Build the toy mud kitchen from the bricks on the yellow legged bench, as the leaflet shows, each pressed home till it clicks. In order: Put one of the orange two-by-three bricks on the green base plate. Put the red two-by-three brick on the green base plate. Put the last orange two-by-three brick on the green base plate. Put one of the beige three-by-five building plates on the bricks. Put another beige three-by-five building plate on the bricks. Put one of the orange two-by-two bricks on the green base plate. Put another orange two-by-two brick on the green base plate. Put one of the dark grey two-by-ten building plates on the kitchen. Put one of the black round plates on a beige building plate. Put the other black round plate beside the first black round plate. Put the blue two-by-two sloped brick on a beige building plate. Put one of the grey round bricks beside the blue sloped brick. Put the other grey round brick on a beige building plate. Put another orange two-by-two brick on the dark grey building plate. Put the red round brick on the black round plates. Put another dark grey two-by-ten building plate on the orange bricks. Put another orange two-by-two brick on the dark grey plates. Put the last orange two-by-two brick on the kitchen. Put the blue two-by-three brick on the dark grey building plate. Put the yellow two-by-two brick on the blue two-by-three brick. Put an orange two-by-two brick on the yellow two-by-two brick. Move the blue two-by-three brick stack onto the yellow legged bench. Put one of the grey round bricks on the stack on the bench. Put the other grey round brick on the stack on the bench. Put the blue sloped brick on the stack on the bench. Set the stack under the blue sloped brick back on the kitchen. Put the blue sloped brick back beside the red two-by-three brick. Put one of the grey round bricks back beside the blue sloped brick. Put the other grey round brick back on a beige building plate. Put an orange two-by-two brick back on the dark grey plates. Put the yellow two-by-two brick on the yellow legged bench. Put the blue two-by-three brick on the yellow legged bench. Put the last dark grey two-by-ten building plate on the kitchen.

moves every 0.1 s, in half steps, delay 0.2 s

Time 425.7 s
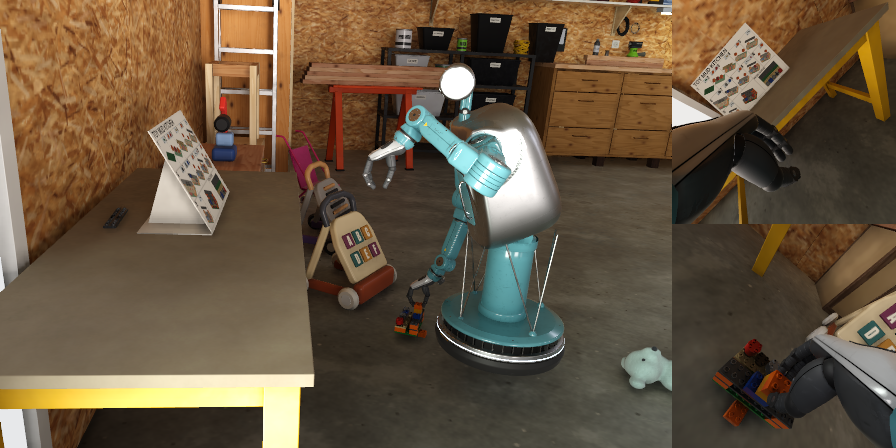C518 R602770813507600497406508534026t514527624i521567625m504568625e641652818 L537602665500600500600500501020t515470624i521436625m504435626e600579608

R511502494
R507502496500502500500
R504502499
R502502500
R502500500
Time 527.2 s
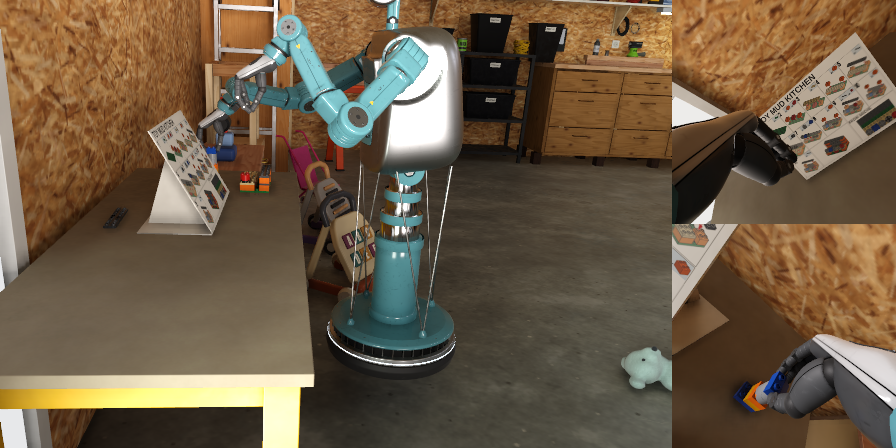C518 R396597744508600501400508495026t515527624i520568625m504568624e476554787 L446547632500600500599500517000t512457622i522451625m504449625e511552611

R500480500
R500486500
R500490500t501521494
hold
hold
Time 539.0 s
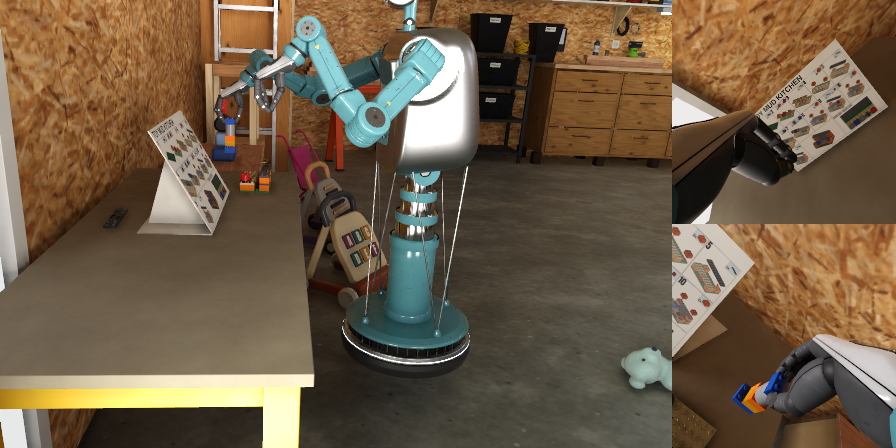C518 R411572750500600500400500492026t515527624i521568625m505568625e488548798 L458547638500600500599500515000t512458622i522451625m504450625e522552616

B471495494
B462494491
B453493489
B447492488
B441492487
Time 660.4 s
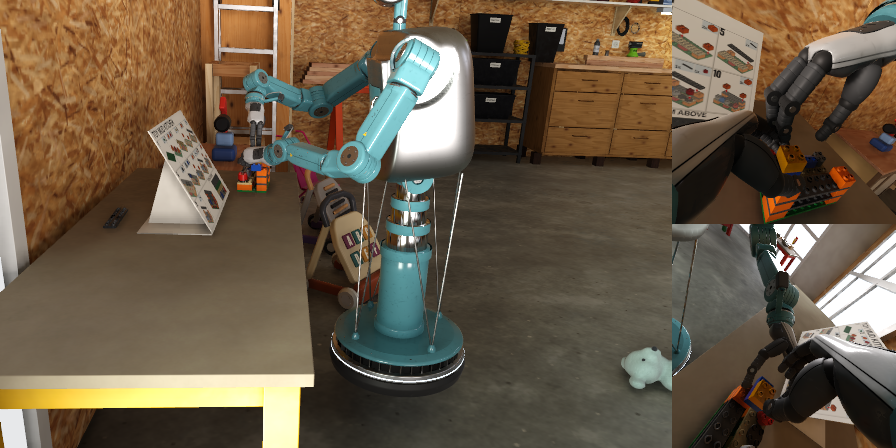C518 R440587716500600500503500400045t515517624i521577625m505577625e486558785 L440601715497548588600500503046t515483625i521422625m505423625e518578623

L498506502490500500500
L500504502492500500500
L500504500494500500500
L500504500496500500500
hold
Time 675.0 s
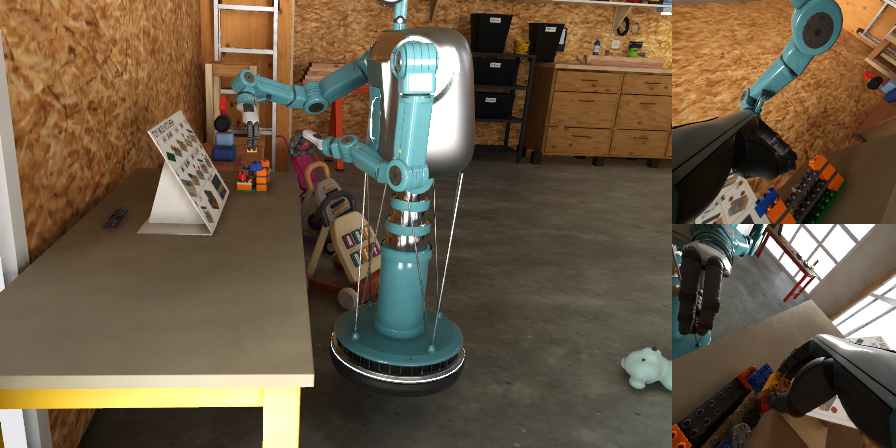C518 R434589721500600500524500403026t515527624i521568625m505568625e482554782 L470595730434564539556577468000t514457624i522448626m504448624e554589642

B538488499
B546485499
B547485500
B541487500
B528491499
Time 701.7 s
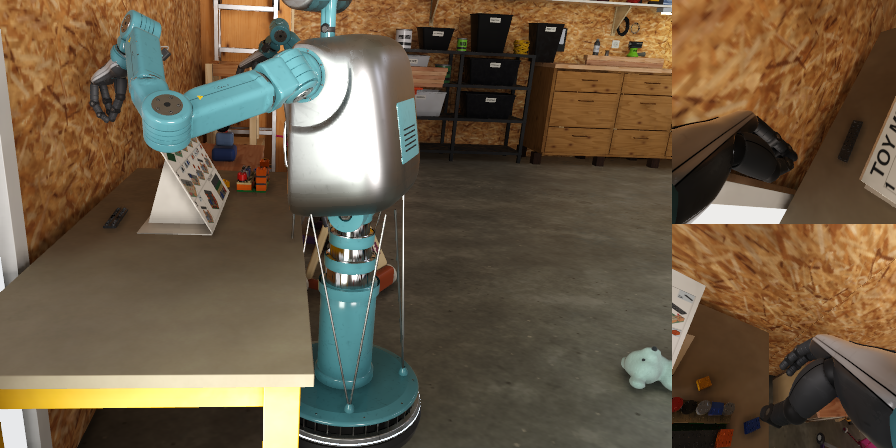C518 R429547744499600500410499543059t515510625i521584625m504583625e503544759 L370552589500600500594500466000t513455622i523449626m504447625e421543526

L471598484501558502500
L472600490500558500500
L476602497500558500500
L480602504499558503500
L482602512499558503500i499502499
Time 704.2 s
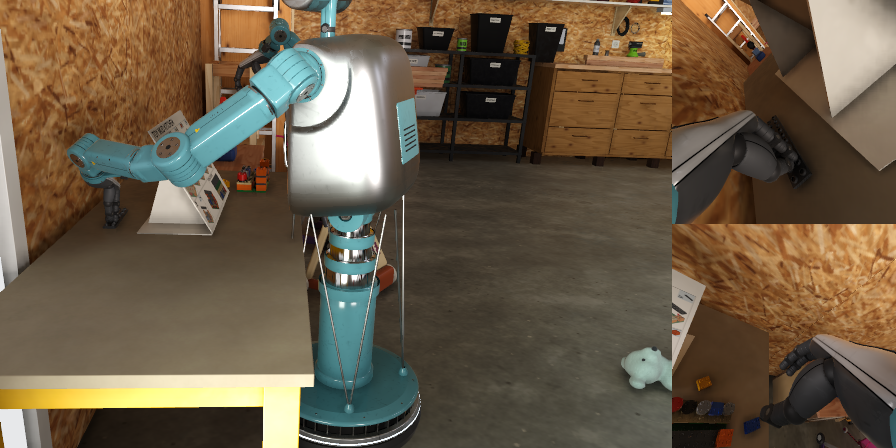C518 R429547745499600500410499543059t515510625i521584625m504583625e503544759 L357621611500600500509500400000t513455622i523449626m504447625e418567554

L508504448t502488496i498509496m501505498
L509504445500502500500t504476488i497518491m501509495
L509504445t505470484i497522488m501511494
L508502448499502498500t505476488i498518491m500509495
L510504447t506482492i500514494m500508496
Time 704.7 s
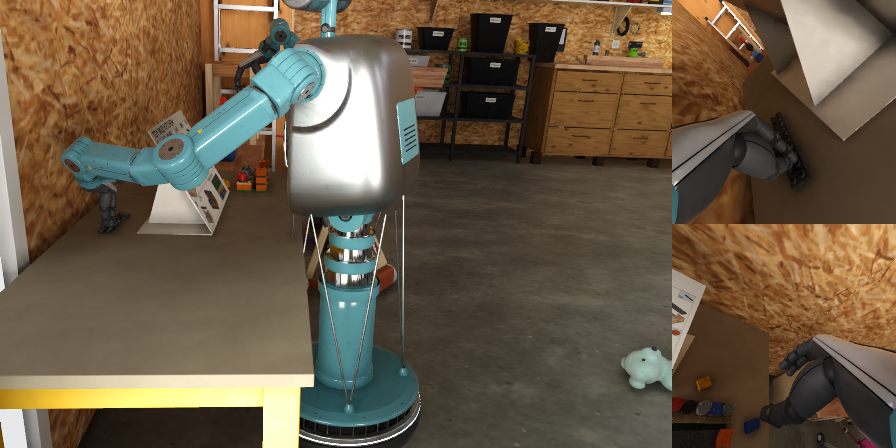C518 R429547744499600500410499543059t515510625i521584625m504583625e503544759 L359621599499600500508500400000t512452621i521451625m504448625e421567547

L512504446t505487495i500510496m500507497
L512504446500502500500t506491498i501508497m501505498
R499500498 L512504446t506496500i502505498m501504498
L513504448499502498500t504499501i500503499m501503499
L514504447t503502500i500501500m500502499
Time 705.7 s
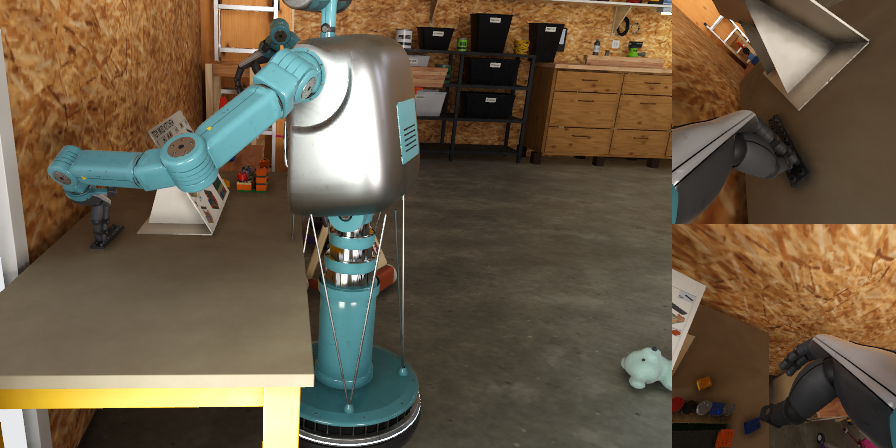C518 R429547744499600500410499543059t515510625i521584625m504583625e503544759 L365620573500600501505501400000t512453623i521452625m504446626e430563531

L517504448500502500500
L518504449e515484474
L518504449499502498500e515482474
L519506451
L518506454499502498500
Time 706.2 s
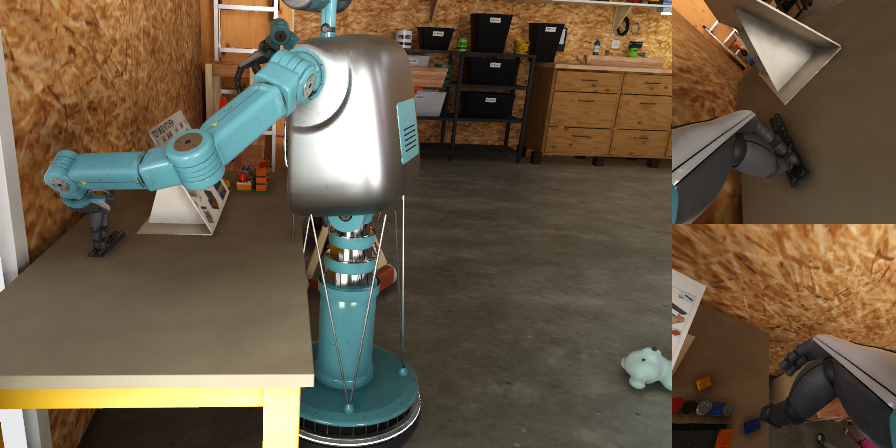C518 R429547744499600500410499543059t515510625i521584625m504583625e503544759 L369620560499600500504500400000t512453623i521453625m504446626e435560524

L516506462
L513502470
L508488482
L503470494
L500460500i499501500
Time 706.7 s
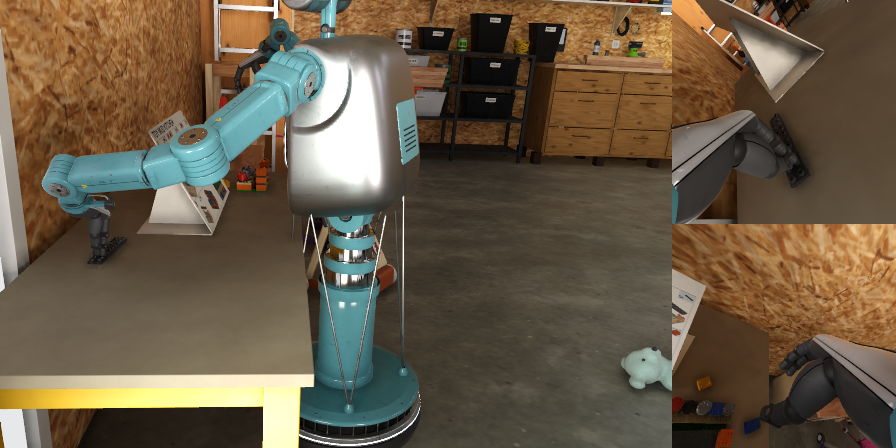C518 R429547744499600500410499543059t515510625i521584625m504583625e502544759 L373620550500600500503500400000t512453623i521453625m504446626e438557519

L500462500t504496499i499502499
L500476500t504495499m500504499
Lt504493498i499505498m500505498
Lt504494498i500503498m500504498
Lt505495499
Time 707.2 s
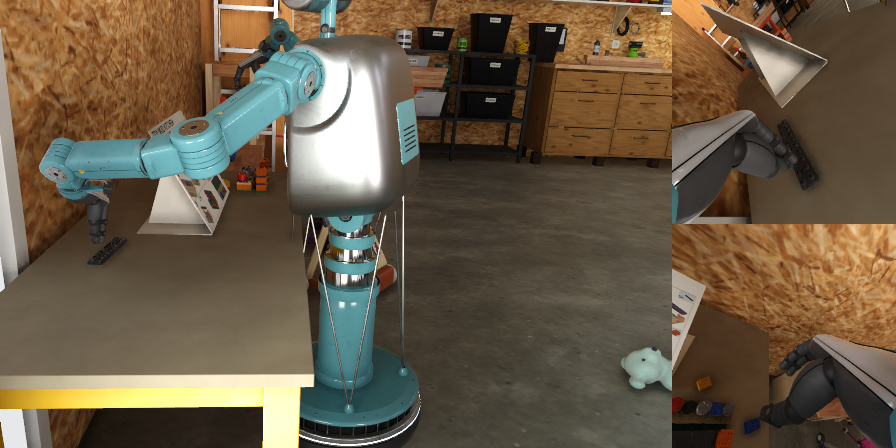C518 R429547744499600500410499543059t515510625i521584625m504583625e502544759 L373612550500600500503500400000t511453623i521453625m504446626e439553516

Lt504498500i500501500
Lt503501500i500498500m500502499
Lt503502500m500501499
Li501498500
Lt503500500
Lt502499500i501498501
Li501496502
Lt502504501i502492503m500503498
Lt499520504i501479504m501510488
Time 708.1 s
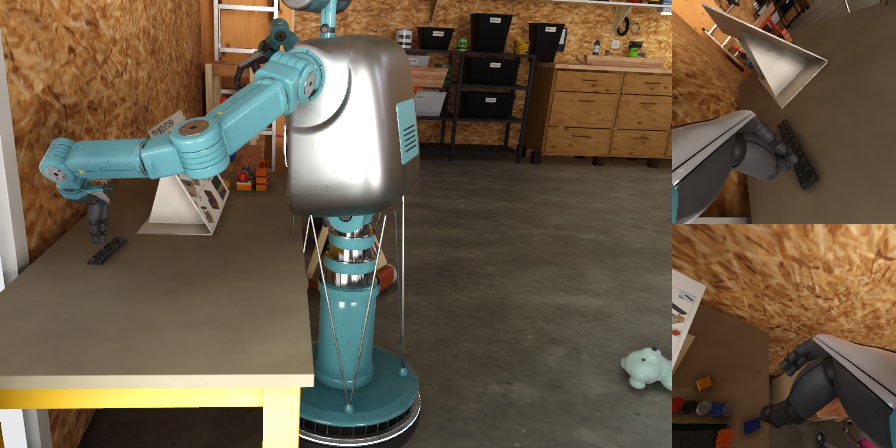C518 R429547744499600500410499543059t515510625i521584625m504583625e502544759 L373612550500600500503500400000t512454623i522452625m504446626e439553516

Lt500535504i498458502m501513470
Lt497547500i497458499m502510460
Lt502537498i496469496m501500464
Lt503525497i496481495
Lt503514497i496489496
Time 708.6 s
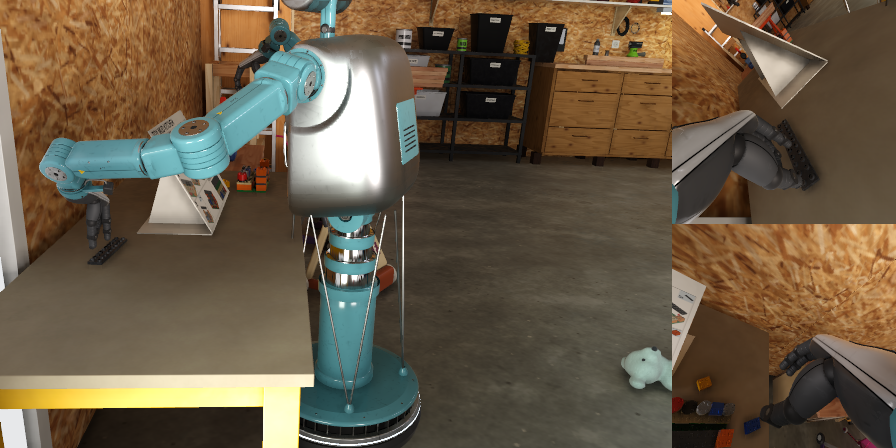C518 R429547744499600500410499543059t515510625i521584625m504583625e502544759 L373612550500600500503500400035t511486627i522413629m505460596e439553516

Lt501507498i496493497m500499497
Lt501503499i498497499
Lt501498501i499502501m500500499
L499498503500490500500t501491502i499508501
L499496507500476500500t501486502i499512501
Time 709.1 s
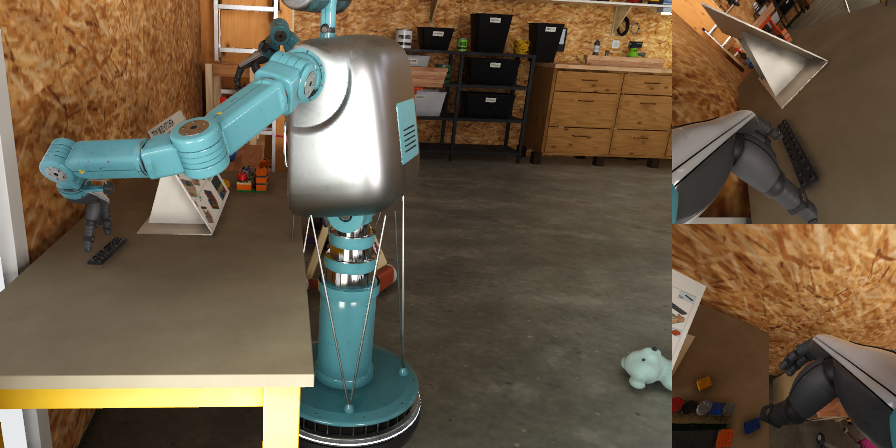C518 R429547744499600500410499543059t515510625i521584625m504583625e502544759 L373612550500600500503500400071t514513623i516397625m506456574e439553516

L499496514500456500500t500487501i499512497
L500496521500440500500t500491500i500510492
L500494525501430502500i500511485
L498492526501426502500t500499497i501510485e521430468
L498494526501430502500t500495493i500504492e502424478
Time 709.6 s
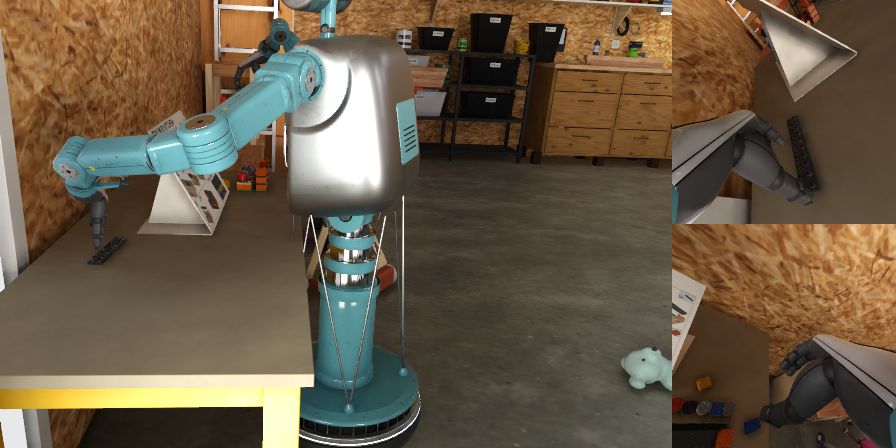C518 R429547744499600500410499543059t515510625i521584625m504583625e502544759 L373612553500600499532499405047t515497626i515413623m506456574e444549511

L501498527503438501500t501490485i501503496e499452489
L504502528504440498500t501489484e510506497
R500500500 L501502527502436499500t500492491i500500499e525560505
L496506522500430500500t499495501i501507498m500501499e529592516
L494510519499428503500t500499498i500501500m500501500e523604531
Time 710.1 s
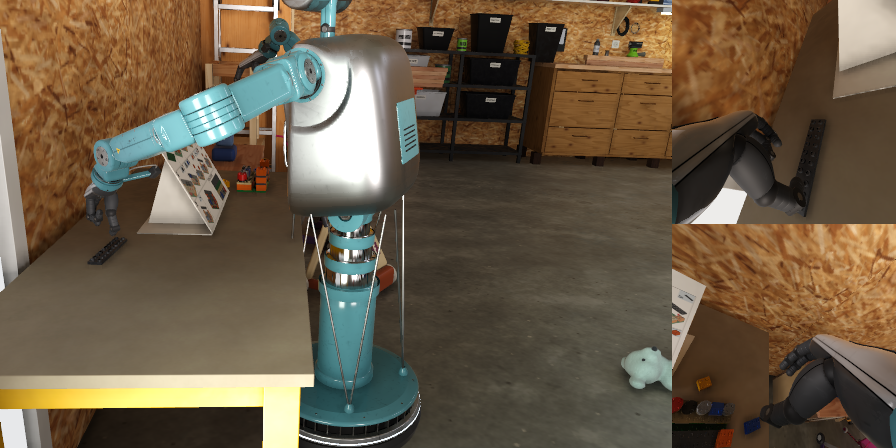C518 R429547744499600500410499543059t515510625i521584625m504583625e503544759 L373611560501600500580499440031t516486612i516424608m506456574e447537506

L496516514499434503500t500498498i500503499
L498522508501452502500t501492495i501507498m500500497
L499522503500472500500t500500498i500498500m500499500
L500514500m500500501
hold
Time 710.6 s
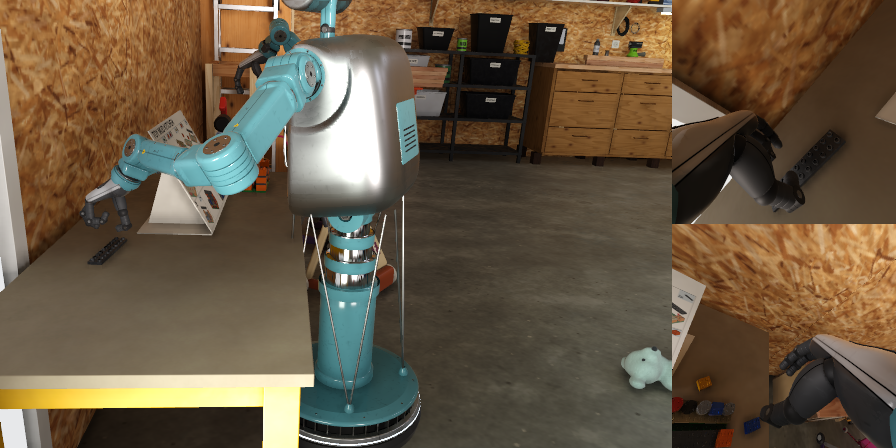C518 R429547744500600500410499543059t515510625i521584625m504583625e502544759 L373614564500600501600500493022t516480608i517428606m506457573e452560513

hold
hold
L499512498500498500500
L499526498
L500538500500498500500
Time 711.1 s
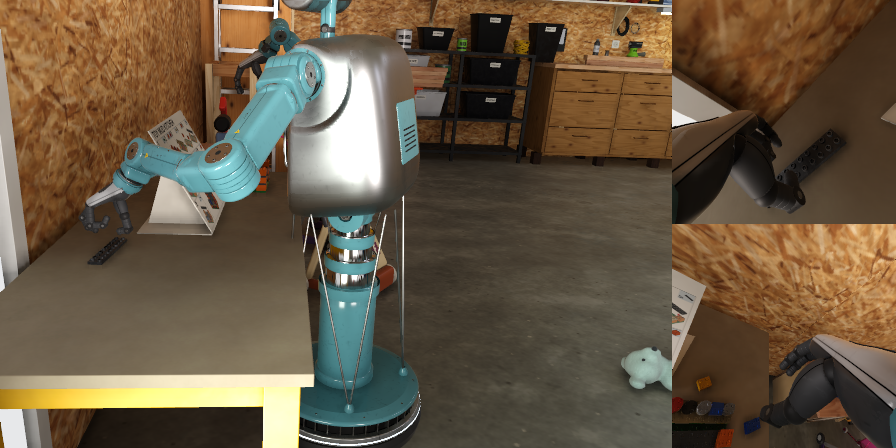C518 R429547744499600500410499543059t515510625i521584625m504583625e502544759 L373616564500600500600500498026t516482606i516425607m506457574e452563515

L500540500
L500534500
L500524500
L500518500
L500516500
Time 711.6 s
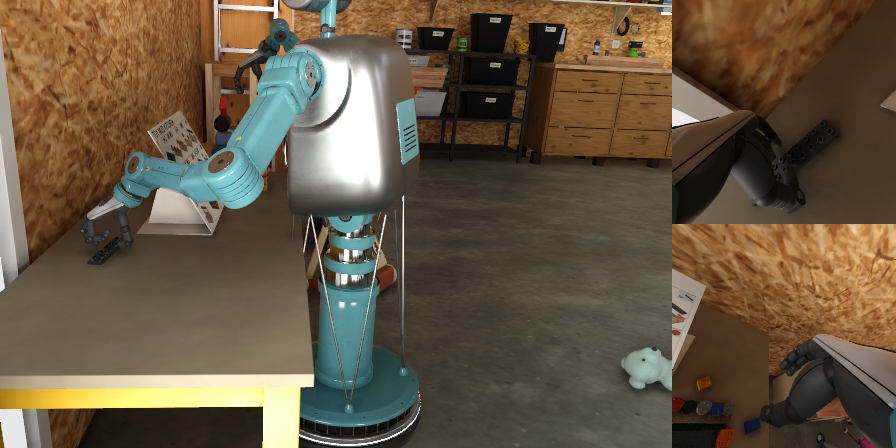C518 R429547744499600500410499543059t515510625i521584625m504583625e502544759 L372624564500600500600500499026t516482606i516425607m506457574e454567518

L500510500
L500504500
Lt501497500i500502501
Lt501495500i500504501
hold
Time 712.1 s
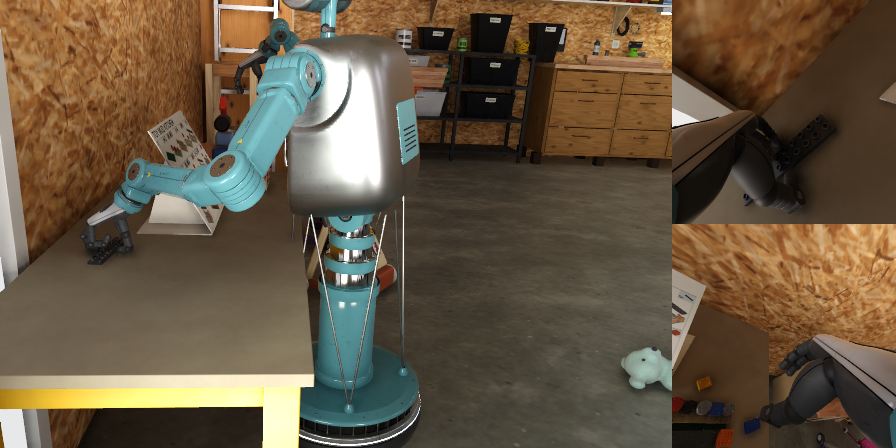C518 R429547744499600500410499543059t515510625i521584625m504583625e502544759 L372627564500600500600500499026t516482606i517425607m506457574e454569519

Li501505500
Li500505500
hold
Lt500504500i501504500
Li501504500
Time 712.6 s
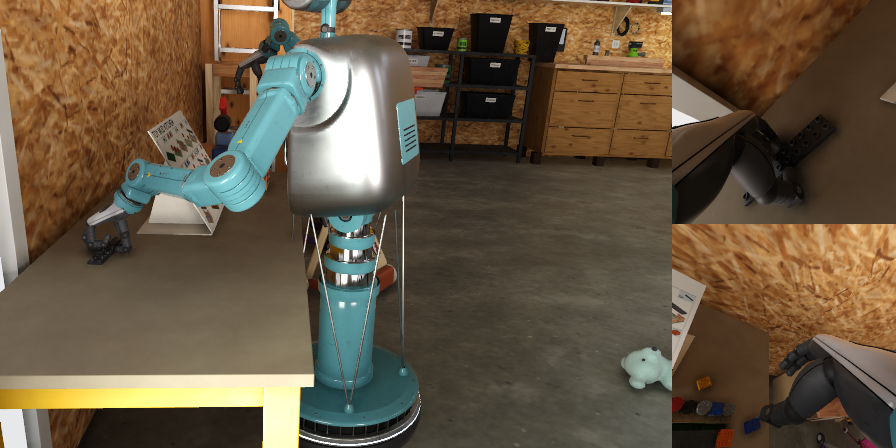C518 R429547744499600500410499543059t515510625i521584625m504583625e502544759 L372627564499600500600501499018t517477606i517431607m506457574e454569519

Li501504500
Li500504501
Li500504501
Lt500499500i499500500
Lt500496499i500501499m500500498
Lt500493499i500503498m500500497
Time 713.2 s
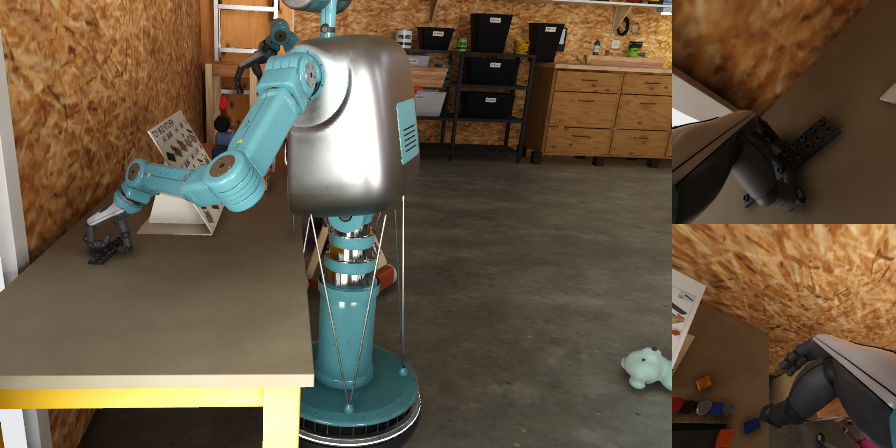C518 R429547744499600500410499543059t515510625i521584625m504583625e502544759 L372627564499600500600501499019t517481606i518437608m506457574e454569519

L502502499t500495499m500500497
L502496499t500495499i501506498m500500497
L499490498m500500497
L499484498m500500497
L500478500m500500497
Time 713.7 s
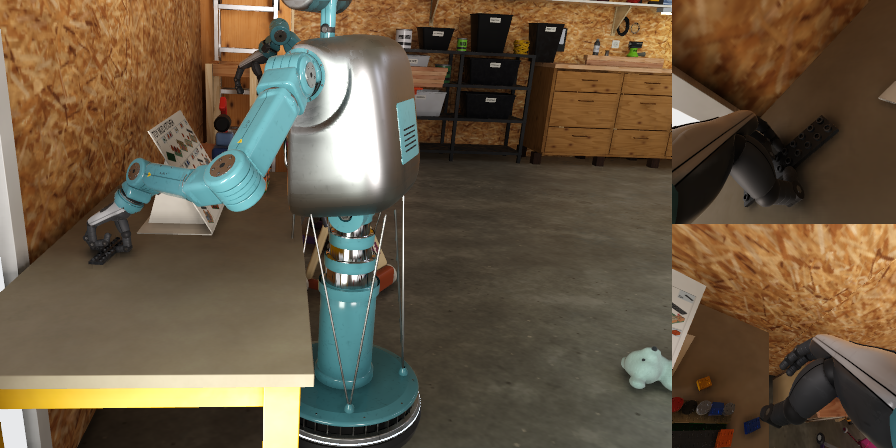C518 R429547744499600500410499543059t515510625i521584625m504583625e502544759 L373627564500600500600500499016t517476607i517434608m506457570e454568519

L501468502
L500450500m500500497
L500426500
L502406504m500500497
L501394506
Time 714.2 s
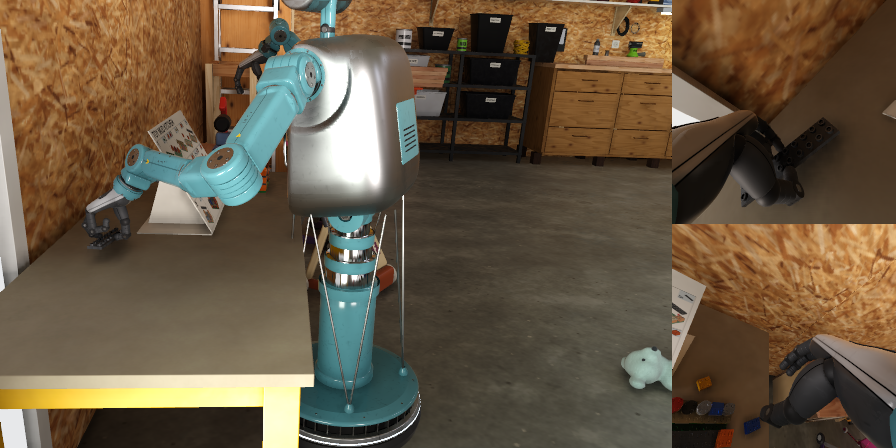C518 R429547744499600500410499543059t515510625i521584625m504583625e502544759 L373618564500600500600500499016t517476607i517434608m506457566e453565516

L502390508
L504388507m500499499e471444484
L504388507
L503388510
L504390512
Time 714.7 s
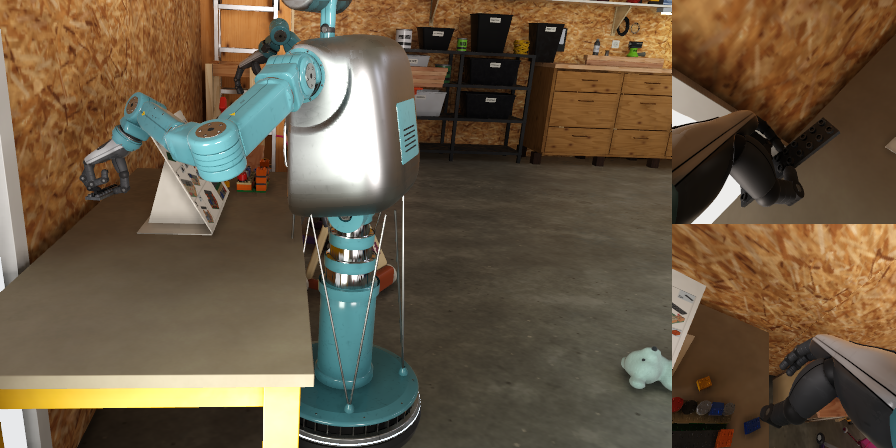C518 R429547744499600500410499543059t515510625i521584625m504583625e502544759 L373589565499600500600501499016t517476607i517434608m506456563e448553511

L505390513
L507390517
L511396528e443490533
L516406542
L523428565e423498560
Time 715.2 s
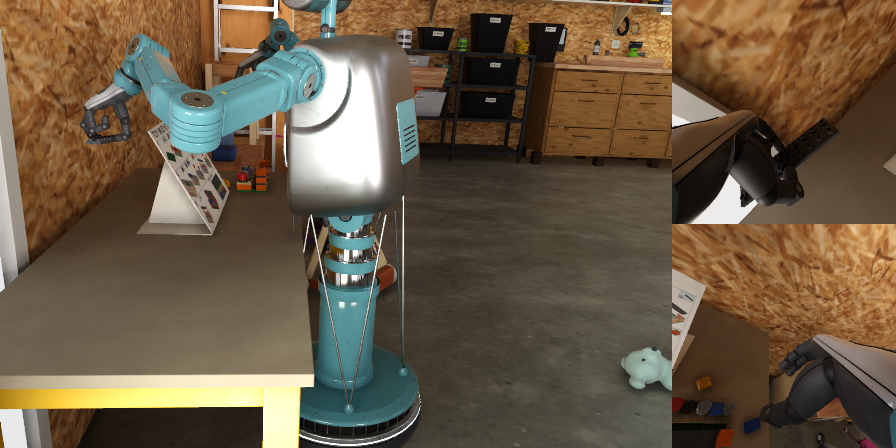C518 R429547744499600500410499543059t515510625i521584625m504583625e502544759 L375560569499600500600501499016t517476607i517434608m506456563e438540511

L531450583e424480561
L537472594e431474562
L537488594t498498498m500499500e441466559
L530498577500500500500e457462546
L522500554e471466531
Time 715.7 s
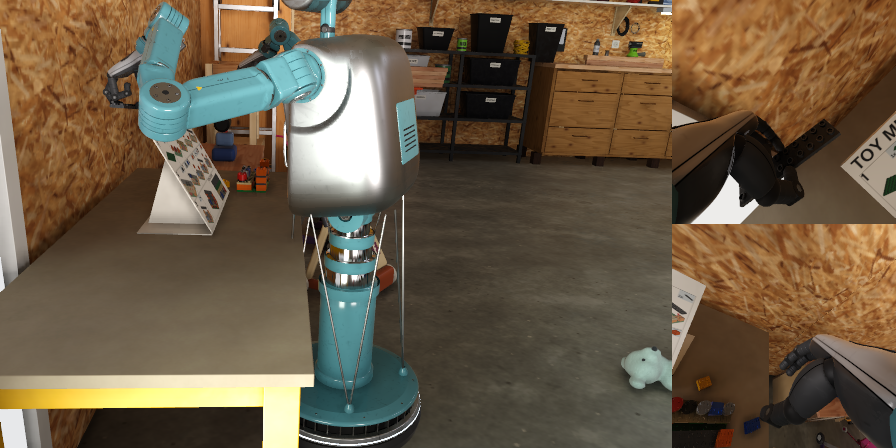C518 R429547744500600500410499543059t515510625i521584625m504583625e502544759 L383546589500600500600500499016t517476607i517434608m506456563e420537526

L512500530e486480517
hold
hold
hold
L500500500
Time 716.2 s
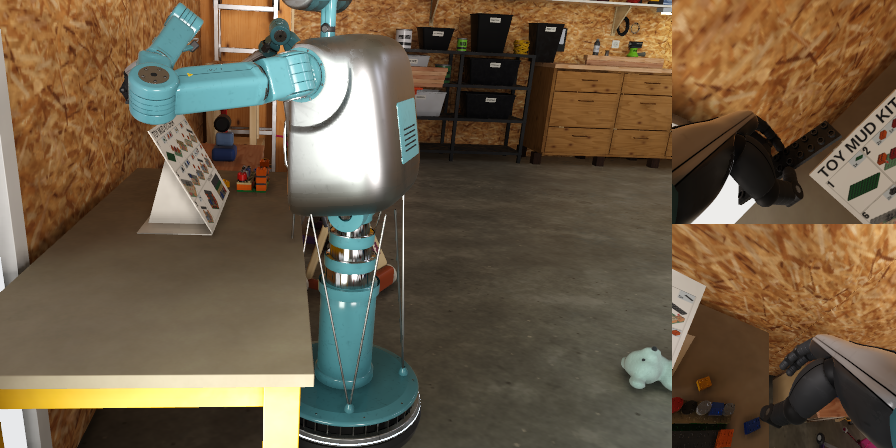C518 R429547744499600500410499543059t515510625i521584625m504583625e503544759 L387546599500600500600500499017t516476607i517434608m506455563e413531534

hold
L501500502
L499500503
hold
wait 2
B501497500
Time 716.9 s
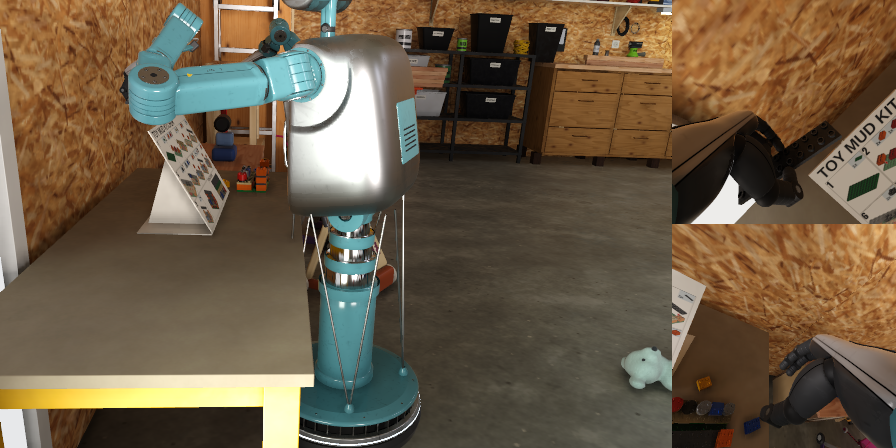C518 R429547744499600500410499543059t515510625i521584625m504583625e503544759 L386546599500600500600500499017t516476607i517434608m506455563e413531534

B507489497
B514476494
B521464491
B526455489
B529451487
B529451487
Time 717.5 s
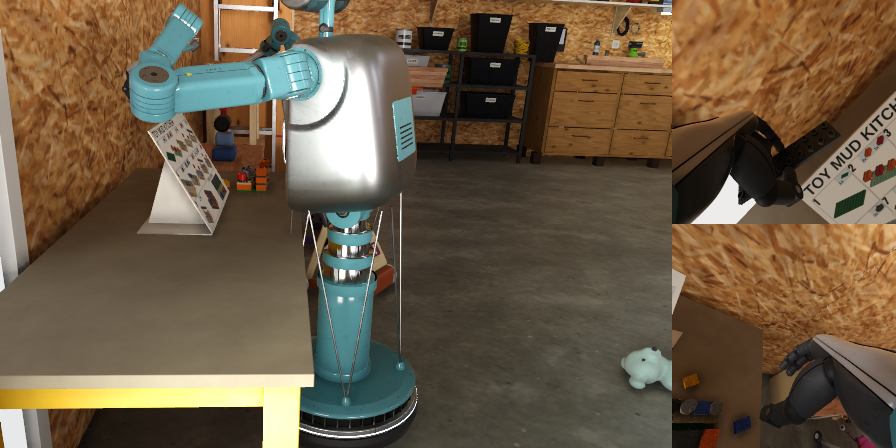C518 R429547756499600501410499544059t515510625i521584625m504583625e503544769 L384546611500600500600500498017t516476607i517434608m506455563e409531546

B526455489
B522462491
B516473493
B509485496
hold
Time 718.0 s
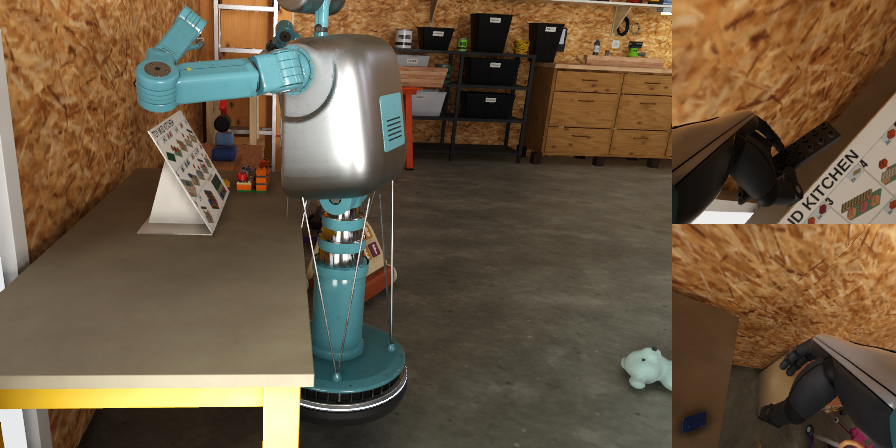C518 R430547789499600500412500548059t515510625i521584625m504583625e505544798 L379546647500600500600500493017t516476607i517434608m506455563e401531580

hold
hold
hold
hold
hold
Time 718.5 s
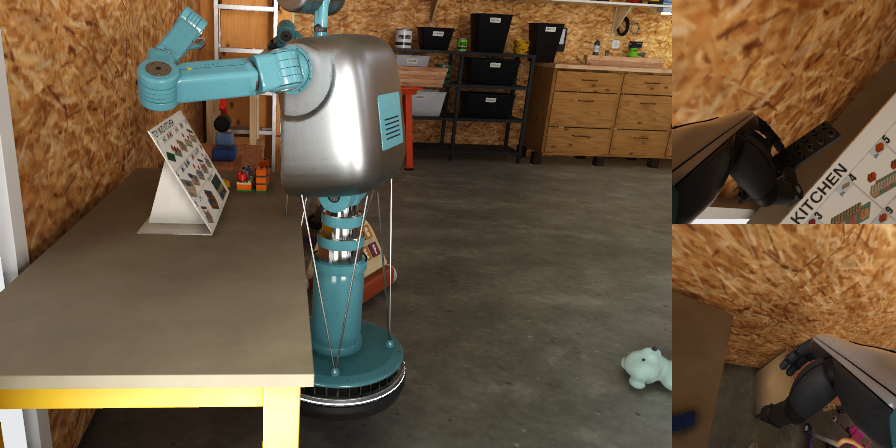C518 R430547793499600500413499549059t515510625i521584625m504583625e505544803 L379546651500600500600500493017t516476607i517434608m506455563e400531584

hold
L488500519
L480500543500502500500e481488533
L482500573500512500500e475470546
L492498592503524501500e476458548
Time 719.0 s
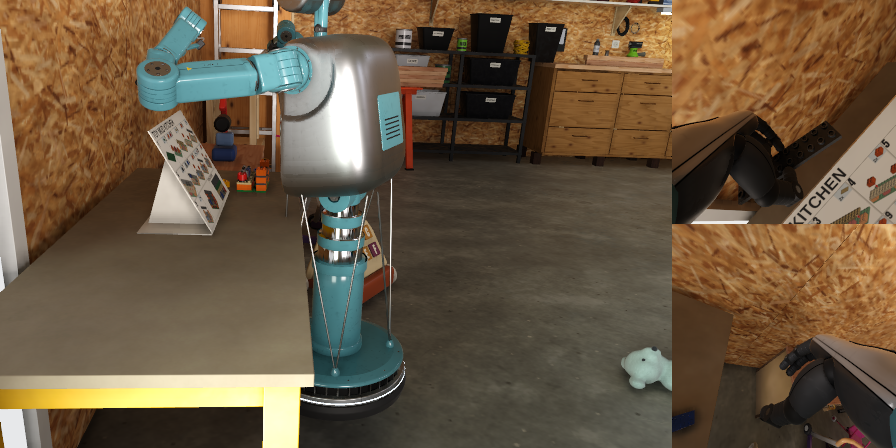C518 R431547793499600500413499549059t515510625i521584625m504583625e505544803 L377546654500600500600500493017t516476607i517434608m506455563e400531586

L514500602503544501500e479468546
L533500602503560498500e484488543
L548500600503570498500e486506542
L561500597505572497500e488510545
L567500592505574497500
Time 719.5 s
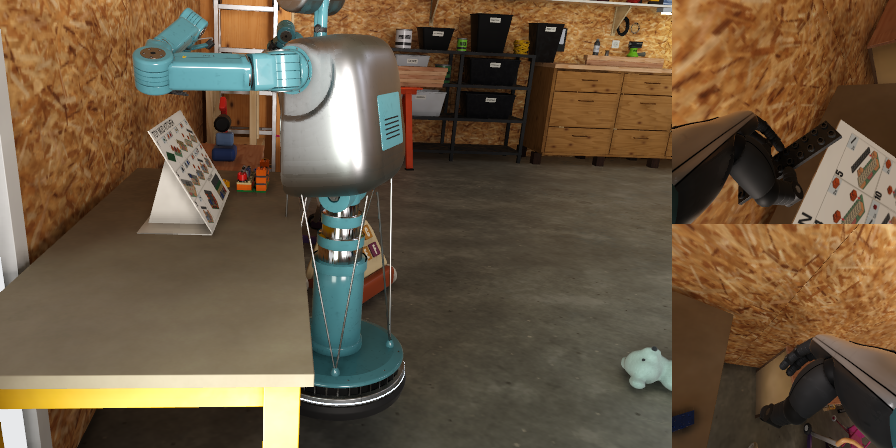C518 R430547794499600500413499549059t515510625i521584625m504583625e505544803 L380546678501600501591499458017t516476607i517434608m506455563e394524599

L571500590505574497500
L570500588503572498500
L570500588502572496500
L571500590502572496500
L571500590502572496500
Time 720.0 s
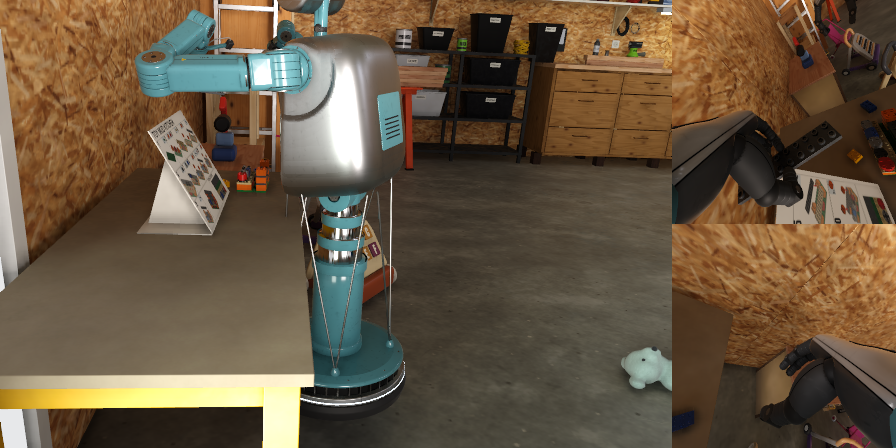C518 R430547794500600500413499549059t515510625i521584625m504583625e505543803 L397546702504600501546499411017t516476607i517434608m506455563e391527613

L570500588501572494500
L571502587501572494500
L573510586502570496500
L573520582501570497500
L572538570498572497500
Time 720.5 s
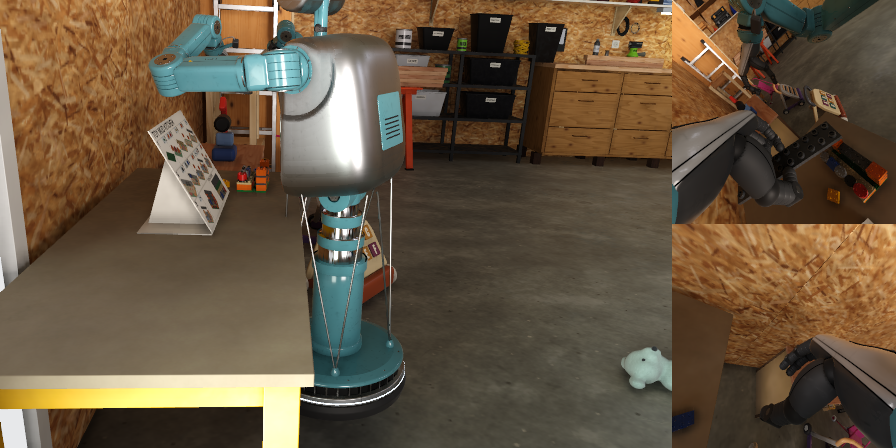C518 R430547794500600500413499549059t515510625i521584625m504583625e505543803 L416546726508600497482499402017t516476607i517434608m506455563e392529638

L573556556498572497500e542510582
L565578532499570498500e533504560
L551592510499570498500e527502540
L539602490499570498500e524506535
L528604477499572498500e525508532
